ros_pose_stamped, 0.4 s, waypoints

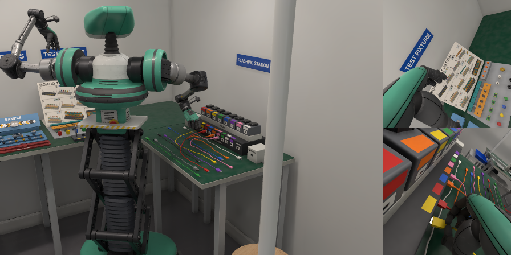R 435 -342 29, -1 -12 -99, -80 -60 9, 0, tips 15 40 106, 19 54 108, 7 45 65, -10 42 58, -22 41 52. L 370 468 510, 0 0 -100, -100 0 0, 96, tips 15 12 123, 21 -106 124, 4 -106 125, -13 -107 122, -28 -104 102. Base. Camera -1636 -569 763, 94 12 -32, 12 -99 0
right_pose: {position: {x: 0.4347, y: -0.3419, z: 0.0285}, orientation: {x: 0.893, y: -0.446, z: 0.021, w: 0.058}}
right_gripper: {position: 0.0000}
right_thumb: {thumb_x: 0.0152, thumb_y: 0.0401, thumb_z: 0.1063}
right_index: {index_x: 0.0194, index_y: 0.0536, index_z: 0.1080}
right_middle: {middle_x: 0.0066, middle_y: 0.0446, middle_z: 0.0647}
right_ring: {ring_x: -0.0096, ring_y: 0.0422, ring_z: 0.0575}
right_little: {little_x: -0.0219, little_y: 0.0412, little_z: 0.0522}
left_pose: {position: {x: 0.3703, y: 0.4676, z: 0.5097}, orientation: {x: 0.707, y: -0.707, z: 0.000, w: 0.001}}
left_gripper: {position: 0.0960}
left_thumb: {thumb_x: 0.0150, thumb_y: 0.0120, thumb_z: 0.1231}
left_index: {index_x: 0.0211, index_y: -0.1057, index_z: 0.1242}
left_middle: {middle_x: 0.0039, middle_y: -0.1062, middle_z: 0.1253}
left_ring: {ring_x: -0.0126, ring_y: -0.1069, ring_z: 0.1215}
left_little: {little_x: -0.0281, little_y: -0.1044, little_z: 0.1022}
base: {forward: 0.0000, left: 0.0000, turn_left: 0.000}

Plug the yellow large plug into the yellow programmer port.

right_pose: {position: {x: 0.4329, y: -0.3396, z: 0.0284}, orientation: {x: 0.893, y: -0.446, z: 0.022, w: 0.058}}
right_gripper: {position: 0.0002}
right_thumb: {thumb_x: 0.0182, thumb_y: 0.0441, thumb_z: 0.1042}
right_index: {index_x: 0.0204, index_y: 0.0496, index_z: 0.1059}
right_middle: {middle_x: 0.0066, middle_y: 0.0435, middle_z: 0.0691}
right_ring: {ring_x: -0.0096, ring_y: 0.0409, ring_z: 0.0620}
right_little: {little_x: -0.0209, little_y: 0.0402, little_z: 0.0552}
left_pose: {position: {x: 0.3706, y: 0.4671, z: 0.5098}, orientation: {x: 0.707, y: -0.707, z: -0.001, w: 0.001}}
